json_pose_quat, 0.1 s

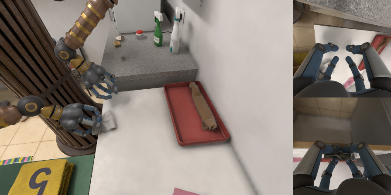R 449 -186 829, 57 37 -73, 5 87 48, 14, tips 0 -20 172, 14 -2 170, -1 15 169, -14 0 170. L 448 -14 897, 47 17 -87, 11 96 25, 41, tips 0 31 179, 30 0 179, 0 -30 179, -31 0 179. Base. Camera 834 -445 1419, -26 62 -74, 94 33 -5
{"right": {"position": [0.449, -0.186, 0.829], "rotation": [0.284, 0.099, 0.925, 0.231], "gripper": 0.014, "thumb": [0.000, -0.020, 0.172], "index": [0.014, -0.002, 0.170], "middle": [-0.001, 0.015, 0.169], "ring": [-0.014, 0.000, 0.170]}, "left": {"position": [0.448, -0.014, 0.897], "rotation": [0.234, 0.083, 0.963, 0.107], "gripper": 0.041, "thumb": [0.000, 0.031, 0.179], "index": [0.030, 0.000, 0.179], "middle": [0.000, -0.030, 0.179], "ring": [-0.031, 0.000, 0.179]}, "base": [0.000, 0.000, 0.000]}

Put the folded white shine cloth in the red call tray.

{"right": {"position": [0.448, -0.187, 0.830], "rotation": [0.283, 0.099, 0.926, 0.230], "gripper": 0.000, "thumb": [0.000, -0.013, 0.169], "index": [0.005, 0.000, 0.165], "middle": [0.000, 0.006, 0.165], "ring": [-0.004, 0.000, 0.164]}, "left": {"position": [0.448, -0.015, 0.897], "gripper": 0.042, "thumb": [0.000, 0.031, 0.180]}, "base": [0.000, 0.000, -0.001]}
